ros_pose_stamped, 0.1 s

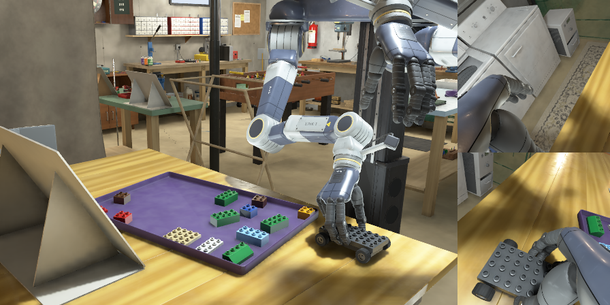R 307 283 1006, -5 33 -94, 99 17 1, 58, tips 16 9 125, 24 81 125, 7 82 125, -10 43 56, -22 42 51. L 406 401 1299, 15 -7 -99, -39 -92 1, 96, tips 15 12 123, 21 -106 124, 4 -106 125, -13 -107 122, -28 -104 102. Base. Camera 1008 854 1426, -54 -80 -27, -83 56 1
right_pose: {position: {x: 0.3071, y: 0.2827, z: 1.0064}, orientation: {x: -0.634, y: -0.755, z: -0.111, w: 0.127}}
right_gripper: {position: 0.0578}
right_thumb: {thumb_x: 0.0160, thumb_y: 0.0086, thumb_z: 0.1246}
right_index: {index_x: 0.0238, index_y: 0.0815, index_z: 0.1253}
right_middle: {middle_x: 0.0066, middle_y: 0.0815, middle_z: 0.1252}
right_ring: {ring_x: -0.0104, ring_y: 0.0429, ring_z: 0.0558}
right_little: {little_x: -0.0222, little_y: 0.0419, little_z: 0.0511}
left_pose: {position: {x: 0.4060, y: 0.4015, z: 1.2991}, orientation: {x: 0.977, y: -0.199, z: 0.079, w: 0.019}}
left_gripper: {position: 0.0960}
left_thumb: {thumb_x: 0.0150, thumb_y: 0.0120, thumb_z: 0.1231}
left_index: {index_x: 0.0211, index_y: -0.1057, index_z: 0.1242}
left_middle: {middle_x: 0.0040, middle_y: -0.1062, middle_z: 0.1253}
left_ring: {ring_x: -0.0125, ring_y: -0.1069, ring_z: 0.1216}
left_little: {little_x: -0.0282, little_y: -0.1044, little_z: 0.1022}
base: {forward: 0.0000, left: 0.0000, turn_left: 0.000}

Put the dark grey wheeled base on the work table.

right_pose: {position: {x: 0.3071, y: 0.2815, z: 1.0025}, orientation: {x: -0.634, y: -0.754, z: -0.112, w: 0.127}}
right_gripper: {position: 0.0434}
right_thumb: {thumb_x: 0.0178, thumb_y: 0.0357, thumb_z: 0.1205}
right_index: {index_x: 0.0227, index_y: 0.0673, index_z: 0.1234}
right_middle: {middle_x: 0.0062, middle_y: 0.0677, middle_z: 0.1220}
right_ring: {ring_x: -0.0107, ring_y: 0.0422, ring_z: 0.0560}
right_little: {little_x: -0.0215, little_y: 0.0411, little_z: 0.0508}
left_pose: {position: {x: 0.4058, y: 0.4019, z: 1.2990}, orientation: {x: 0.977, y: -0.199, z: 0.079, w: 0.019}}
base: {forward: 0.0000, left: 0.0001, turn_left: 0.000}
